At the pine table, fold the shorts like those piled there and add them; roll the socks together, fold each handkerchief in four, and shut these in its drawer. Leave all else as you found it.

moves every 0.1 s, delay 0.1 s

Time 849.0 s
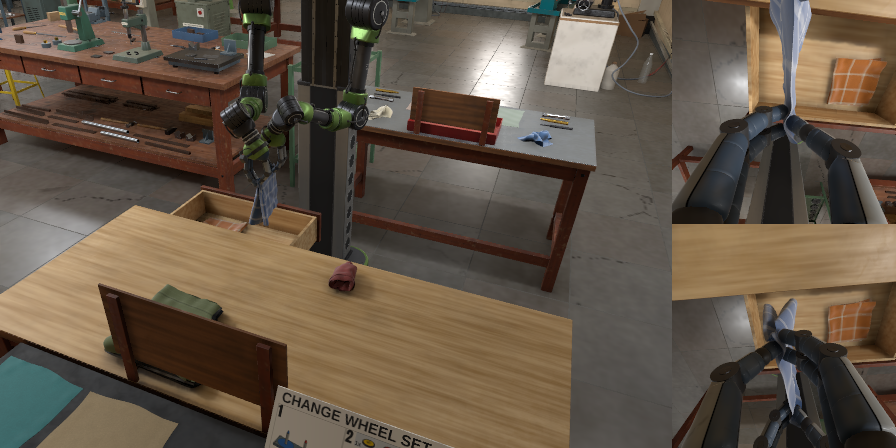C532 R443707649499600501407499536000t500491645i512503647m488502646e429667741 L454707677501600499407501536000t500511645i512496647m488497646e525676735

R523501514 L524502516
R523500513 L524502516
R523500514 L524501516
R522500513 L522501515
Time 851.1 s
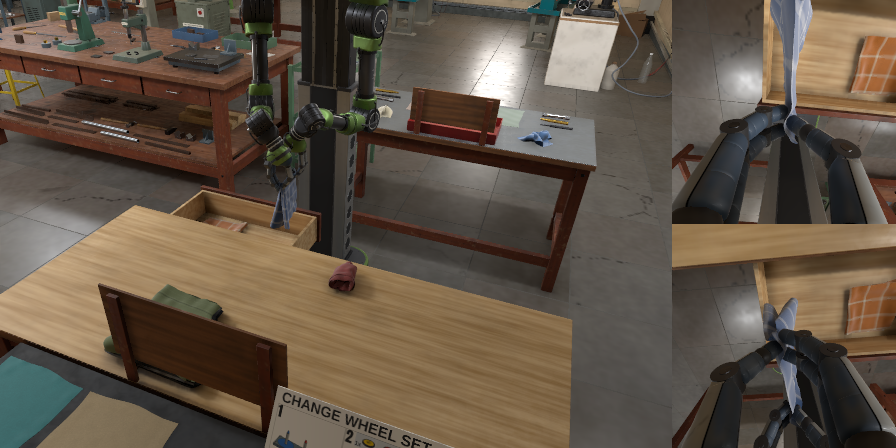C532 R459720658499600501407499536000t500491645i512503647m488502646e433680749 L470720687501600499407501536000t500511645i512496647m488497646e535687748

R500525500e500526500 L500526503e500526500
R500524500e500526500 L500525502e500526500
R499524500e500526500 L500525502e500526500
R499525500e500526500 L500526502e500526500
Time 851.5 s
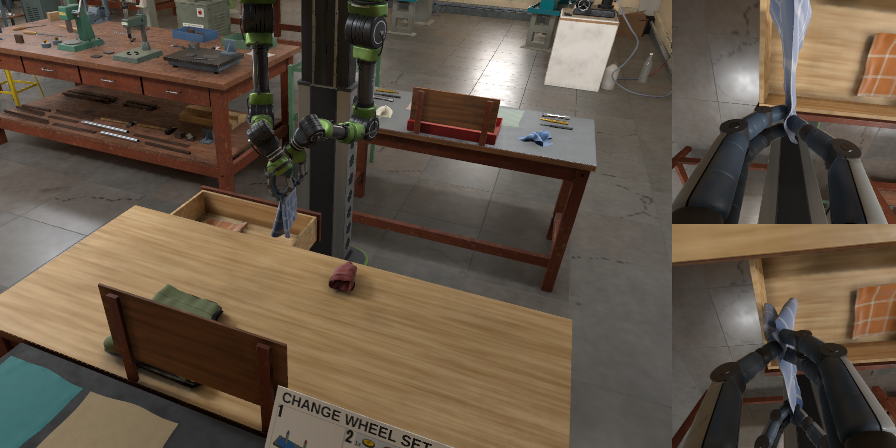C532 R459729659499600501407499536000t500491645i512503647m488502646e433689749 L470729687501600499407501536000t500511645i512496647m488497646e535696748

R499525500e500526500 L500525502e500526500
R499524500e500526500 L500525502e500526500
R499524500e500526500 L500525502e500526500
R499524500e500526499 L501525502e500526500
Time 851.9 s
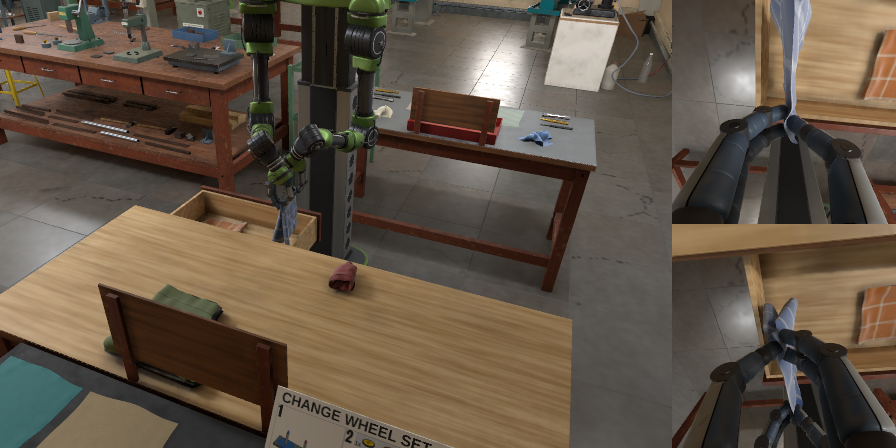C532 R459738659499600501407499536000t500491645i512503647m488502646e433698749 L470738687501600499407501536000t500511645i512496647m488497646e535705748

R499524500e500526499 L501525502e500526500
R499525500e500526499 L500525502e500526500
R500522500e500526499 L500523502e499526499
R500517500e500524498 L500518502e499525498
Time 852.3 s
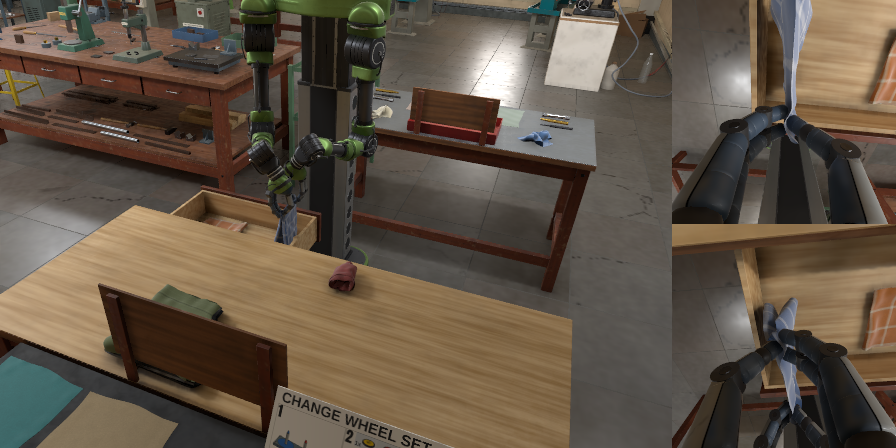C532 R459747659499600501407499536000t500491645i512503647m488502646e433707749 L470747687501600499407501536000t500511645i512496647m488497646e535714748

R500510500e500516498 L500510502e499517499
L500504502
hold
R499499500
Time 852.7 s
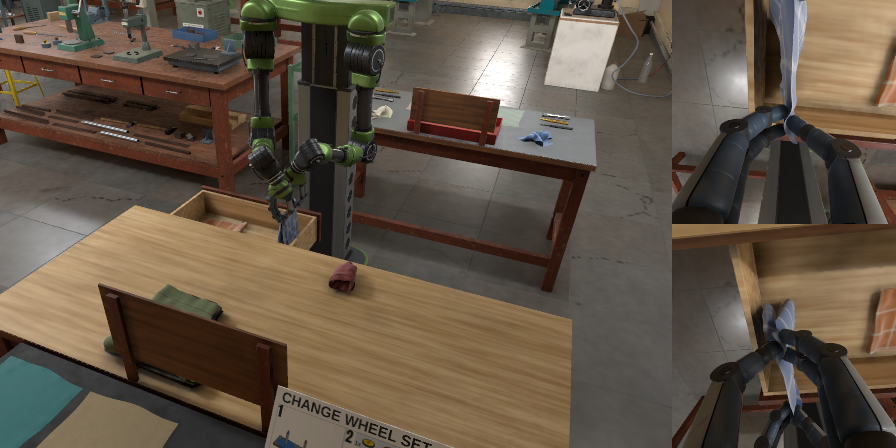C532 R459750659499600501407499536000t500491645i512503647m488502646e433711748 L470749687501600499407501536000t500511645i512496647m488497646e535718747

hold
hold
hold
hold
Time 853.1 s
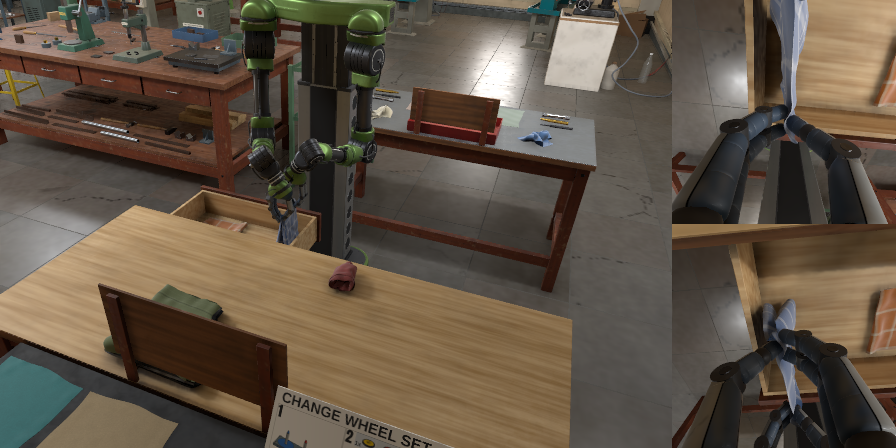C532 R459750659499600501407499536000t500491645i512503647m488502646e433711748 L470749687501600499407501536000t500511645i512496647m488497646e535718747

hold
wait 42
R501499499499501501500 L502500501
R502499498 L503501501
R504500497 L505501500
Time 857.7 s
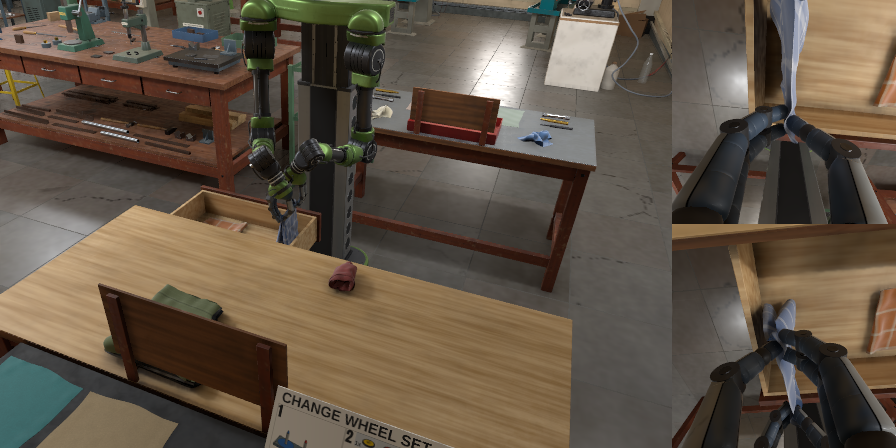C532 R459750658499600501407499537000t500491645i512503647m488502646e433711748 L470750686501600499407501536000t500511645i512496647m488497646e535718748

R506500496 L507502500
R508502496 L509503499
R509503495 L510505499
R508506495 L509509499
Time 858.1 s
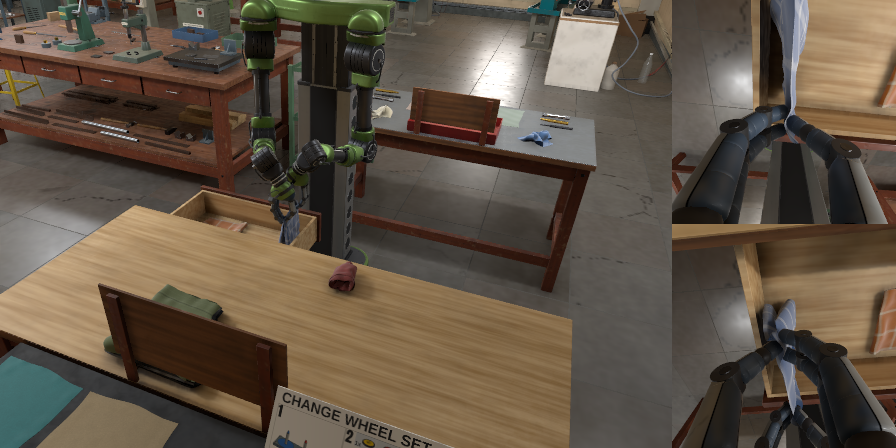C532 R462751657499600501407498536000t500491645i512503647m488503646e434711747 L473751685501600499407501536000t500511645i512496647m488497646e535718749

R506509495 L508512499
R502512497498501499500 L503514501500500499500
R496512499498501498500 L498513503499500498500
R489508503497500496500 L491510507499500496500
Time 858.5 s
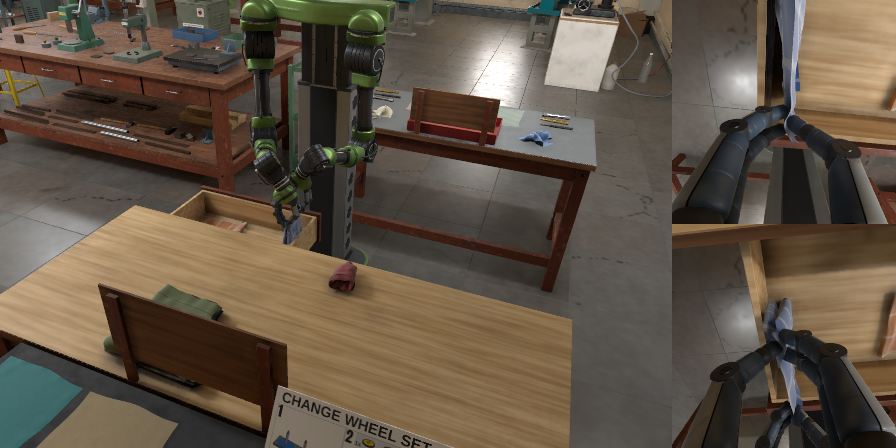C532 R463755656499600500407499537000t500491645i512503647m488503646e434711747 L474755685502600499407502536000t500511645i512496647m488497646e536718750

R483504505497500495500 L484505509498500495500
R479502507497500494500 L480503510498500493500
R478502507497501493500 L479503511498501493500
R477502507497501493500 L479504511498501493500
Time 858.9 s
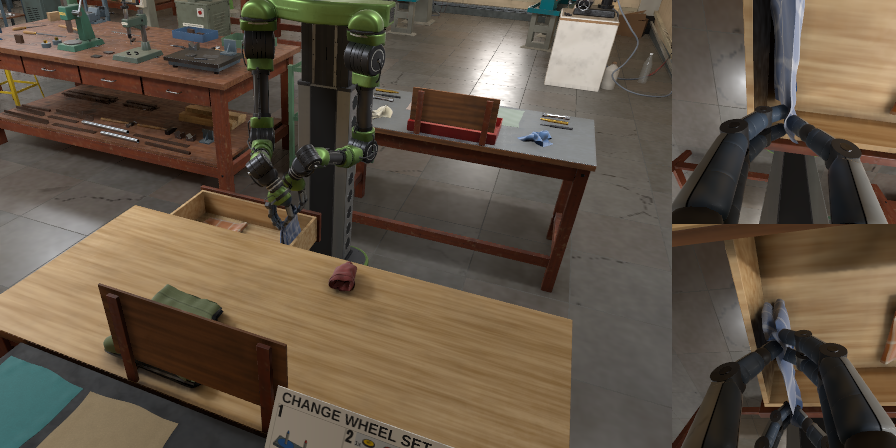C532 R457757659506600497407507536000t500491645i512503647m488503646e431713752 L469757687509600496407510536000t500511645i512496647m488497646e535718747

R478503507497501493500 L479505511498500493500
R478504506496500493500 L479505510497500493500
R479506506496500493500 L480507511497500493500
R479506506497500493500 L480508510498500493500
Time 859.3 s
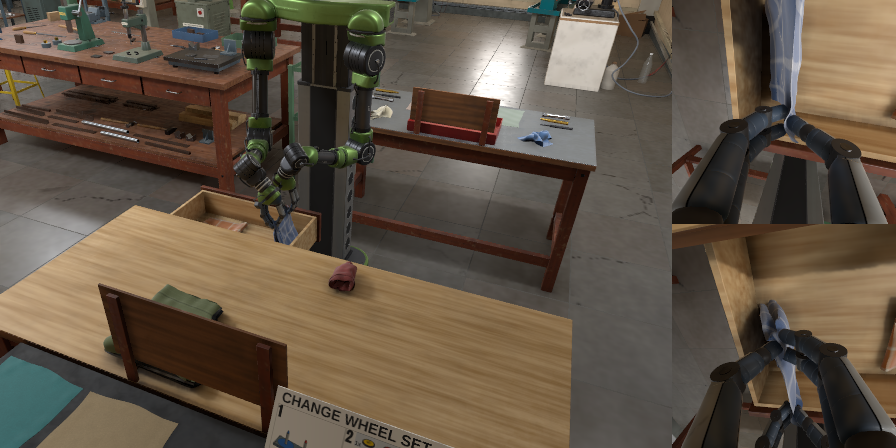C532 R450759661515599494408516536000t500491645i512503647m488503646e428714757 L462759690517598493408519536000t500511645i512496647m488497646e532718743

R479507507497501493500 L481509510498500493500
R479508506497501493500 L481509510498500492500
R480509506497501493500 L481510510497501492500
R481510506497500493500 L482511510498501493500
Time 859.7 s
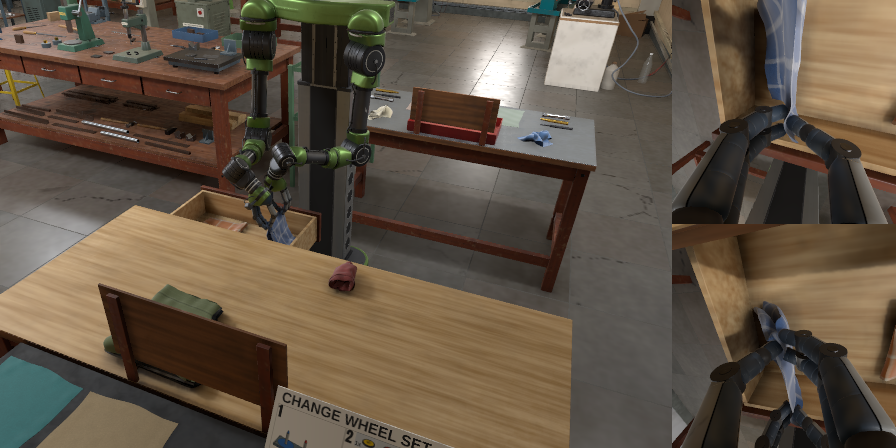C532 R444762664523597491410525536000t500491645i512503647m488503646e426715761 L455762692526596490411528535000t500511645i512496647m488497646e527718740

R481511506497500493500 L482512510498500493500
R482512505496500493500 L483513509498500493500
R482512505496501493500 L483514509497500493500
R483513505497501493500 L485515509497500493500
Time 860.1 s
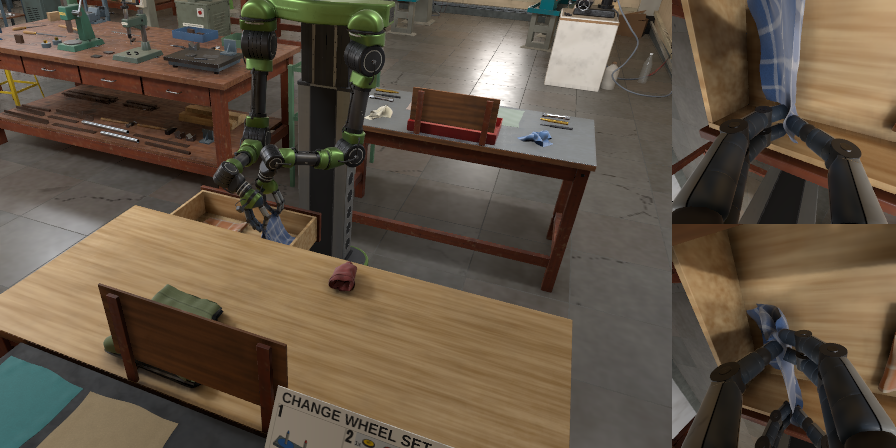C532 R438766666532594487412534534000t500491645i512503647m488503646e424716764 L449766695534593486413537534000t500511645i512496647m488497646e521717737

R484514505497501493500 L485515509498500493500
R484515504497500493500 L486516508498500493500
R485515504497500493500 L486517508498500493500
R486516504497500493500 L487517508497500493500
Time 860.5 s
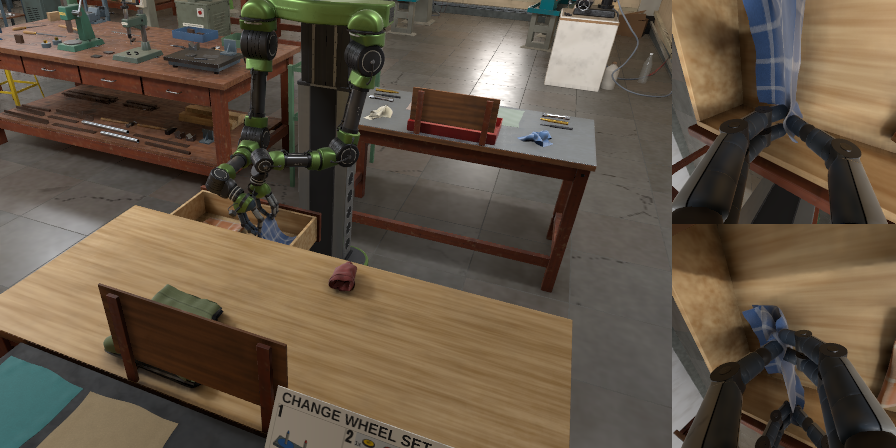C532 R433772668540591484416543533000t500491645i512503647m488503646e423716764 L444772697542589483417545532000t500511645i512496647m488497646e514716736

R487516504497501493500 L488518508498500493500
R487517503497501494500 L489518507498500494500
R488517503497501495500 L490519506499500495500
R490517502 L491519506
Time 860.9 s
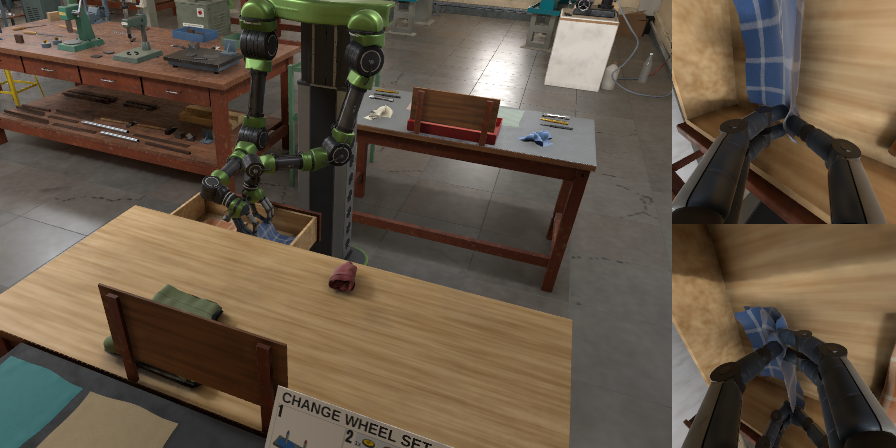C532 R428778670546587482420550532000t500491645i512503647m488503646e420715763 L440778698549585481421553531000t500511645i512496647m488497646e507714734

R491517501 L492519506
R493516501 L494518505
R494515501 L496517505500500500500
R495513500 L497515504
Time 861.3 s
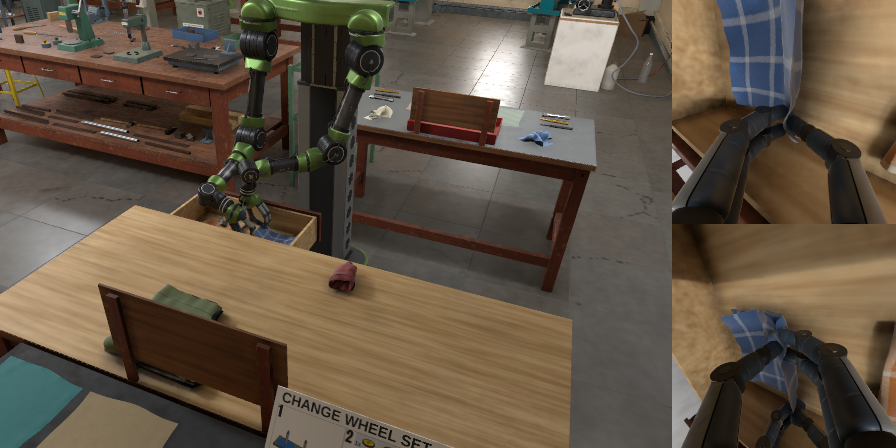C532 R426784671548586481420551532000t500491645i512503647m488503646e419715761 L437784699550584481421554531000t500511645i512496647m488497646e504713733

R495512500 L497513504
R496509499 L498511503
R497508499 L499509503
R498505499 L499507503
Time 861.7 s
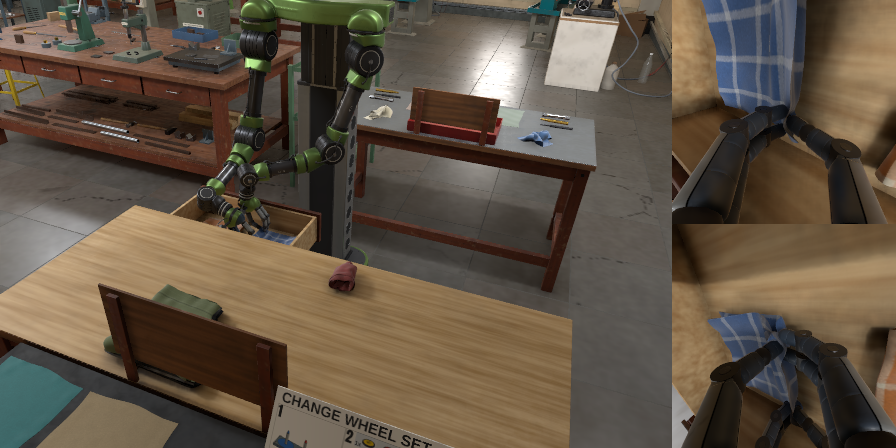C532 R425788671548586481420551532000t500491645i512503647m488503646e418714759 L436788700550584481421554530000t500511645i512496647m488497646e502713733

R498504499 L500506503
hold
hold
hold
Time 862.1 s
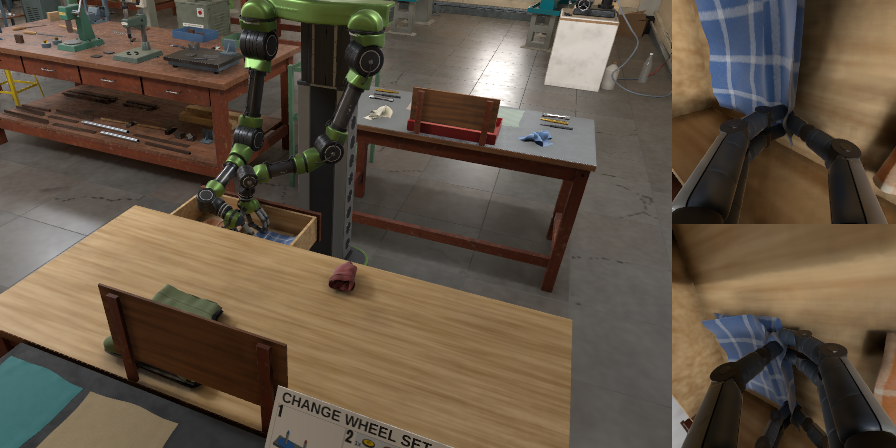C532 R424790672547586481420551532000t500491645i512503647m488503646e417714759 L436790700550585481421553530000t500511645i512496647m488497646e501712733

hold
R499499498500500500500 L500501503
R498499499 L499501503500501499500
R497499499 L498501503
R496499499499500499500 L498501503
R497499499
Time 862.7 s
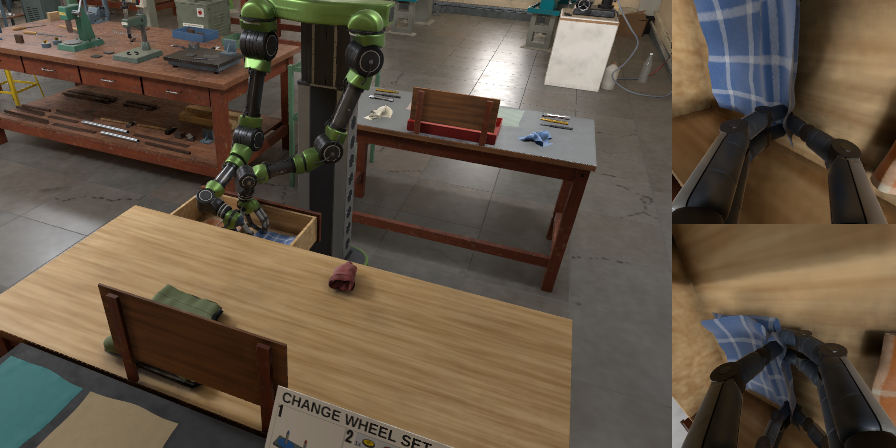C532 R424790672548586481420551532000t500491645i512503647m488503646e417714758 L435790700550584480422554531000t500511645i512496647m488497646e500712733

hold
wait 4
Rt500525486i500481489m500482490 Lt500477487i500521488m500518490
R500497498500501501500t500511494i500495495m500495496 L502499502t500489495i500507495m500505496
Rt500496499i500510499m500510499 Lt500503500i500492499m500491500
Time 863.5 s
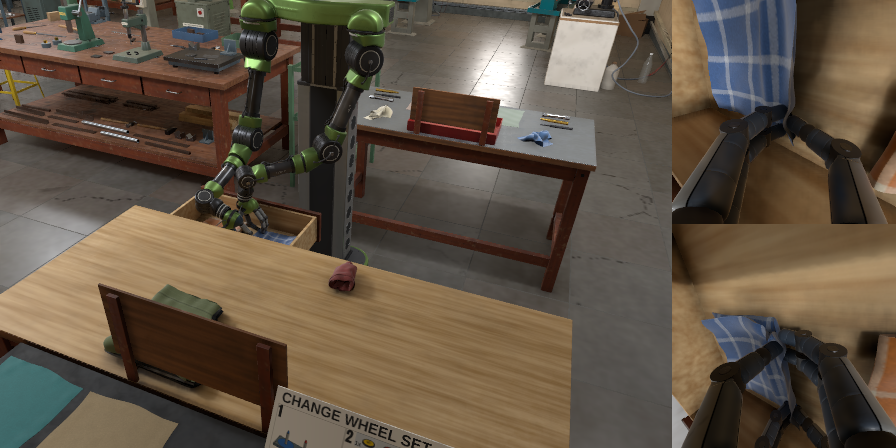C532 R423790672549585481421552531000t500491645i512503647m488503646e416714758 L435790700550584480422554531000t500511645i512496647m488497646e500712733

R501496499t500491501i500514500m500514500 L502498502t500507501i500487499m500487500
R501496499500500501500t500488502i500514501m500514501 L502497501t500509501i500486500m500486500
R502497500t500492502i500509501m500509501 L501496500500500501500i500491501m500491501
R502497500t500497500i500503500m500503500 L502497500t500502501i500497501m500497501
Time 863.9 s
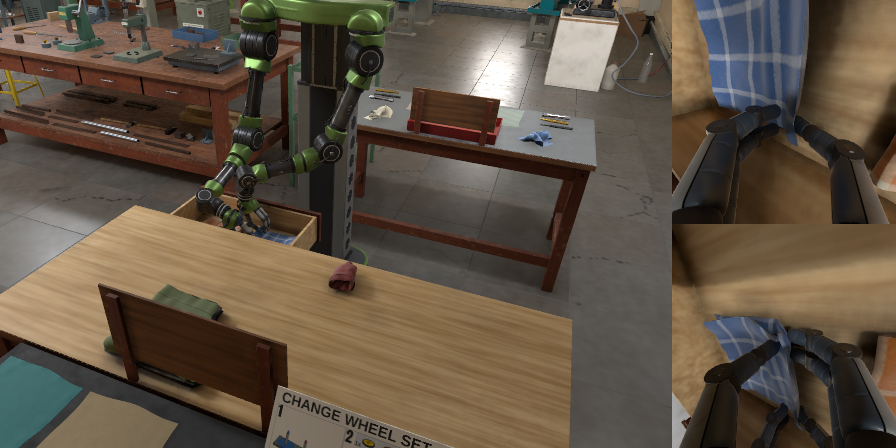C532 R423789671548586480420552532016t500483645i512516646m488516647e417714758 L435790701550584480422554531017t500518645i512484646m488484646e501712733

hold
R499498502500500501500i500499500m500499500 L500499501500500501500t500499500i500501500m500501500
R497499502501500502500 L497499502501500502500
R494500503501500503500 L494500503501500503500
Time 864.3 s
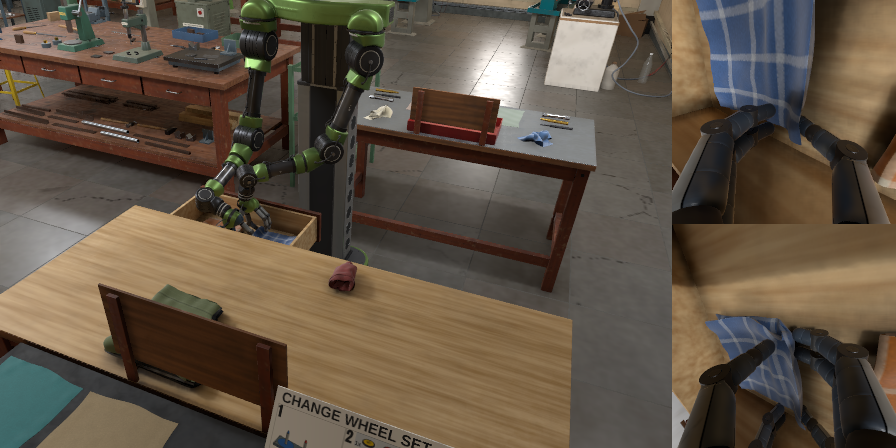C532 R423789671547586481420551532019t500482645i512517646m488517646e417714759 L435789701549585480421553531019t500518646i512483647m488483647e501712733

R492500504501500504500 L491500504501500504500
R490500505502500505500 L489500505502500505500
R488500506502500506500 L488500505502500506500
R488500505503500507500 L488500505503500507500
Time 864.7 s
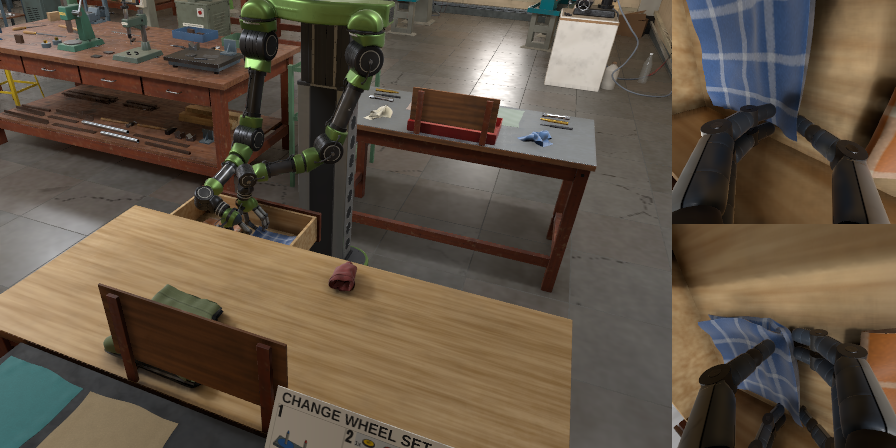C532 R420789673543589482418546533018t500481645i512517646m488517647e417714760 L432789702545587482419549532018t500518645i512483647m488483647e501712733

R488499505503500508500 L489499505503500508500
R489499504503500508500 L490499504503500508500
R491498504503500509500 L491499504503500508500
R493498504503500508500 L492498504503500508500
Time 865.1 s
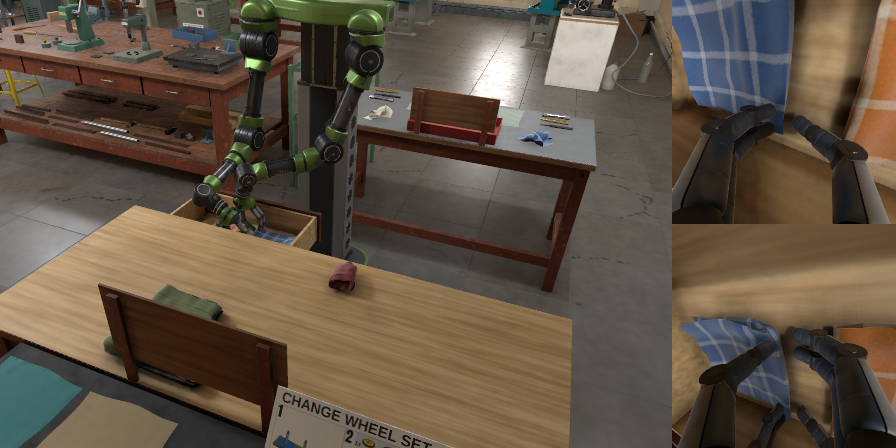C532 R415789674535593486414538534018t500481645i512517646m488517647e418715761 L427789704537592485415540534018t500518645i512483647m488483647e502713733

R494495503503500508500 L494496503503500509500
R496490503503500508500 L496490502503500509500
R497484502503500508500 L497484502503500508500
R499479502503500508500 L499479502503500508500
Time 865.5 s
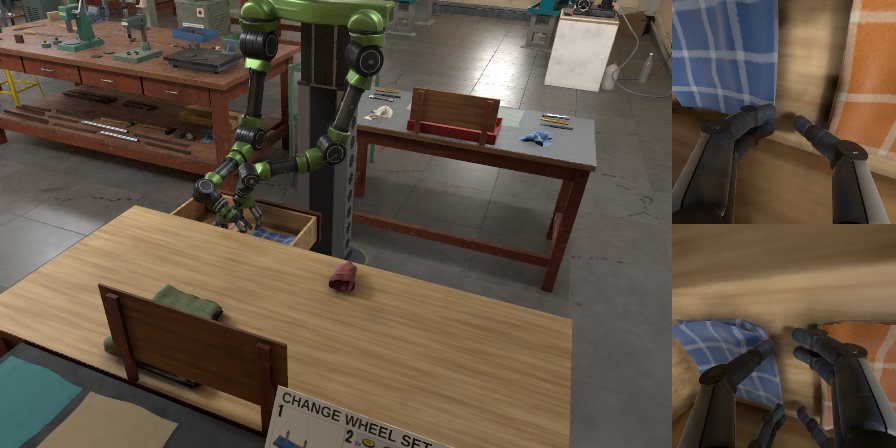C532 R413787676526596489411528536018t500481645i512517646m488517647e419715763 L425788705528595489411530535018t500518645i512483647m488483647e505714734

R500476501503500508500 L499477501503500507500
R501475500502500507500 L501476500502500506500
R501475500502500506500 L501475500502500505500
R501475500502500505500 L502475500502500505500
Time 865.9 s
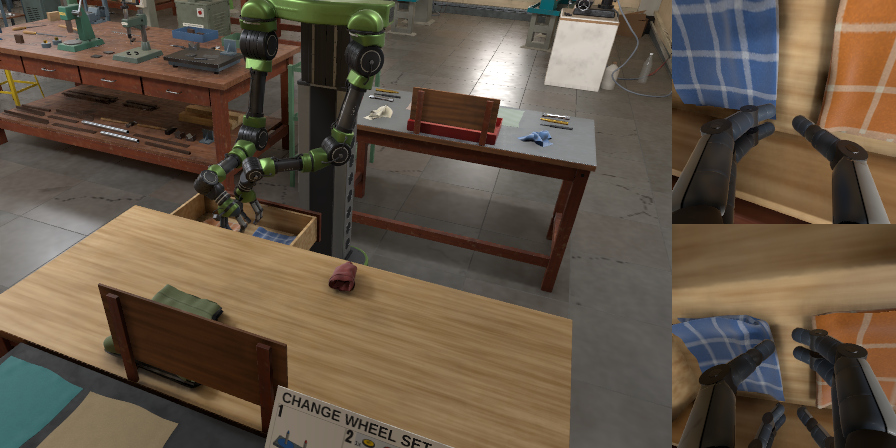C532 R412779676517598492409518536018t500481645i512517646m488517647e421716765 L424780705520598492409521536018t500518645i512483647m488483647e510715735

R501475500502500504500 L502475500502500505500
R501476500502500504500 L501476500502500504500
R502477500502500504500 L501477500501500504500
R502480500501500504500 L502480501501500503500
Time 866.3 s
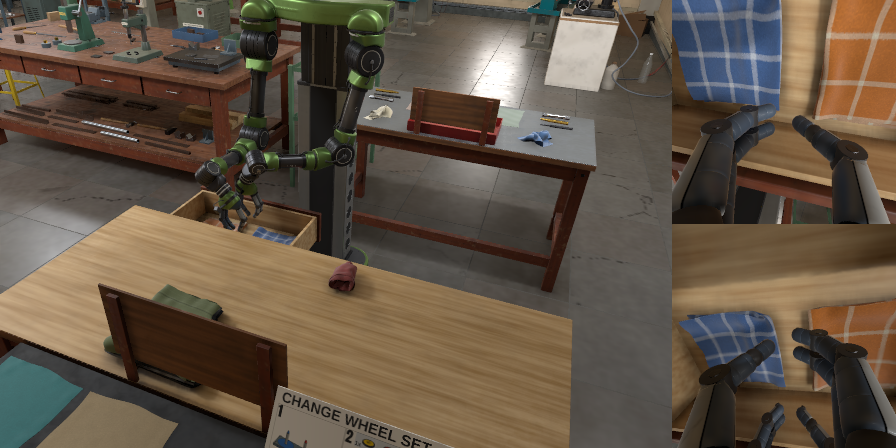C532 R412771676512599495408513537018t500481645i512517646m488517647e422716765 L424771705514599494408515537018t500518645i512483647m488483647e512716735

R502483500501500503500 L502483501501499503500
R502487500 L502487500
R501490500 L501491500501500501500
R501494500500500501500 L501495500
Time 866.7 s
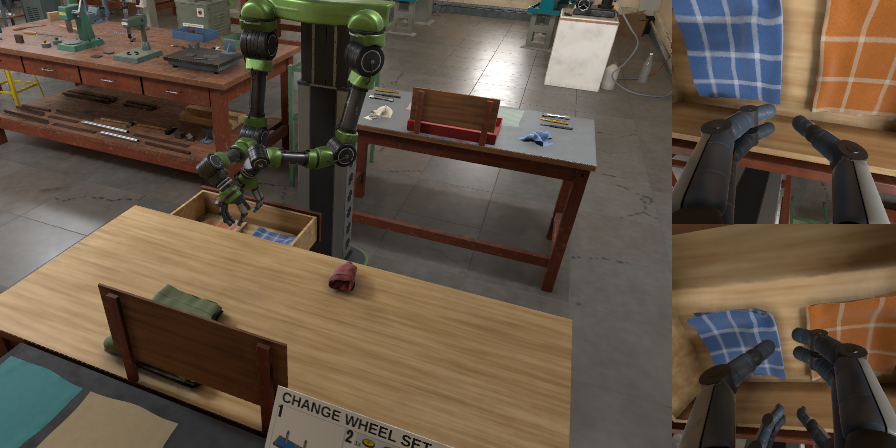C532 R413766676508600496408509537018t500481645i512517646m488517647e422716765 L425766705511599496407512536018t500518645i512483647m488483647e514716736

hold
hold
R501499501
hold
hold
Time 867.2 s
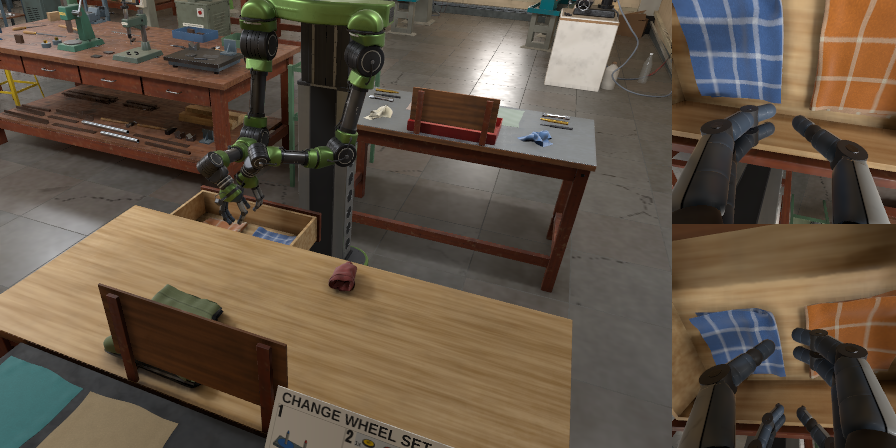C532 R413765675508600496407509537018t500481645i512517646m488517647e422716765 L425765705511599496408512537018t500518645i512483647m488483647e514716735

R498498501 L503496500499500501500t500509500i500492500m500492500
R496496502 L506493499t500517500i500483500m500483500
R492493503499500501500 L511489499498500501500t500524500i500476500m500476500
R490491505498500501500 L515487498497500501500t500526500i500473500m500473500
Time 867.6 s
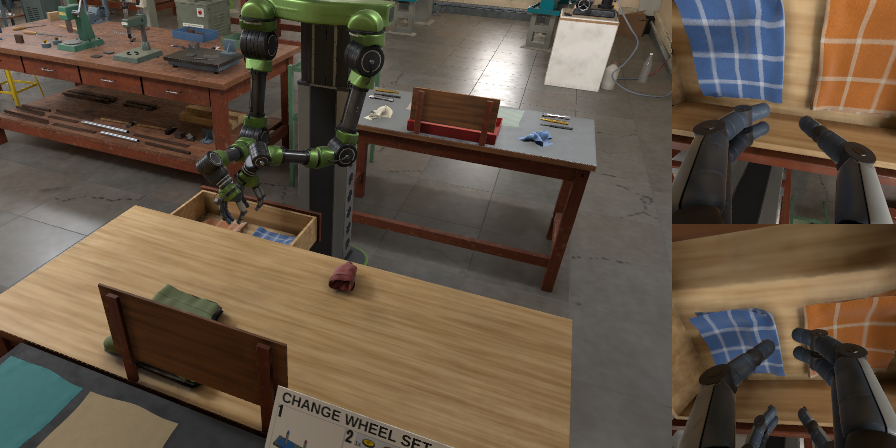C532 R411764676507600495407509537018t500481645i512517646m488517647e422716765 L426763704510599495408511536047t500533646i512469647m488469647e515716736

R486489507498500502500 L518483497497500502500t500527500i500472500m500472500
R483488508497500502500 L521480496496500503500t500523499i500476499m500476499
R481486509497500502500 L525477494495500503500t500515499i500485499m500485499
R480486510497500502500 L529474491495500503500t500507500
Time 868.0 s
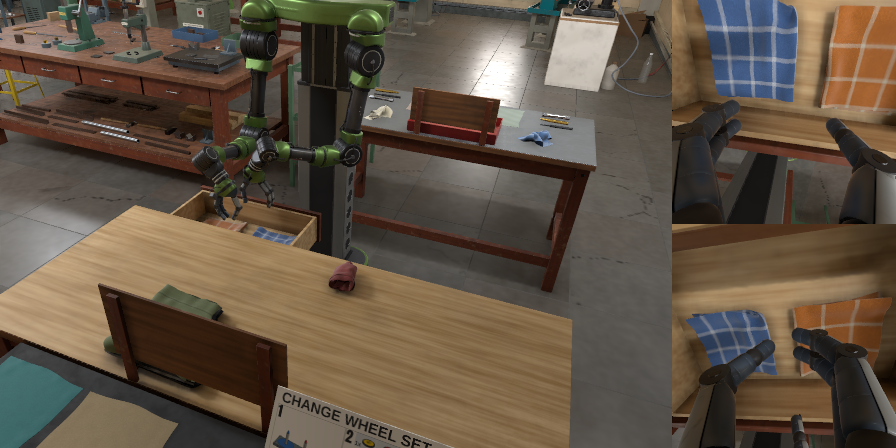C532 R406760678506600492407508537018t500481645i512517646m488517647e422716767 L433757703507599490407510536105t500562645i512440647m488440647e522717739

R480485510496500503500 L532472487494500503500
R480486511494501504500 L534472481493500504500
R480486511493501505500 L535473475493501503500
R481486512492501506500 L536474469494501503500
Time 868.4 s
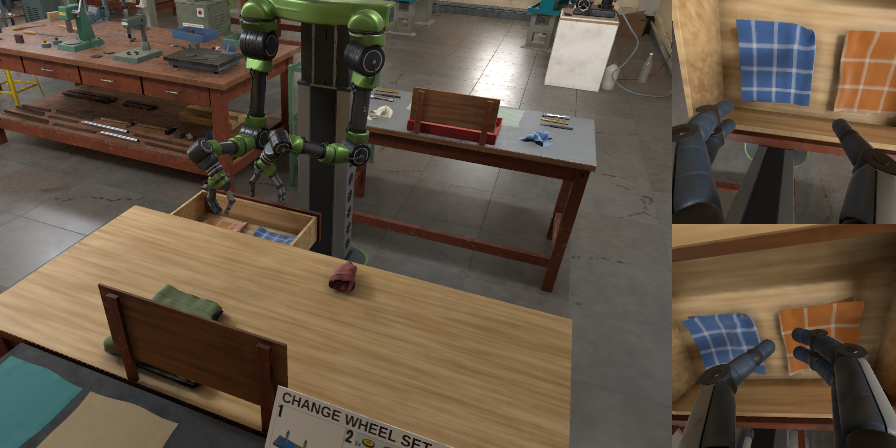C532 R398755682501599486407507537018t500481645i512517646m488517647e422717771 L444747696502599483407508536109t500564646i512438647m488438647e529718742

R481486512492500506500 L536476466494500503500
R480486512492500506500 L536477465495500503500
R480487512492500505500 L536479465495500502500
R481487513492501505500 L536479464495500502500
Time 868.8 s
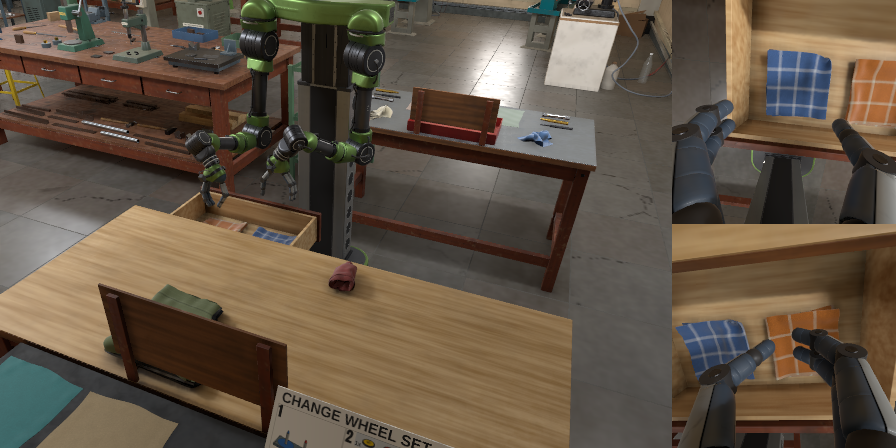C532 R391750685495597476407504537018t500481645i512517646m488517647e424718775 L456739684498597477407506536109t500564646i512438647m488438647e532718744

R481487513492501505500 L537481464495500502500
R481488513493501506500 L537482463494500502500
R481488513493500506500 L538484463495500502500
R482489513493500505500 L538485463495500502500
